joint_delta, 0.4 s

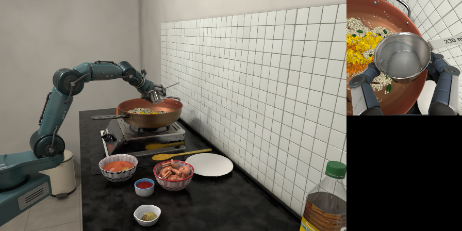R joints 33 -5 16 78 20 36 30, 646 -268 250, 78 -18 -60, 15 -88 45, 68, tips 0 -43 122, 10 40 123, -10 38 123. Torso joints 638. Camera -405 -855 536, 86 41 -30, 43 -90 0

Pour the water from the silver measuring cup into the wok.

R414556492504302491565485t500525497i500480497m500480497
